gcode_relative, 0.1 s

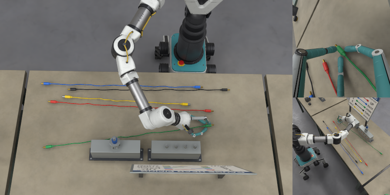R 680 10 15, -13 76 -63, 11 -62 -77, 22, tips 0 -19 199, 15 7 199, -15 7 199. Base. Camera 1345 -297 1703, -43 1 -90, -2 100 2

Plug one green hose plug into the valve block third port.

G91 G1 X0.6 Y-0.9 Z2.7 A0.0 B0.0 C0.0 S27.2
M100 (index) 0.1 1.1 0.0
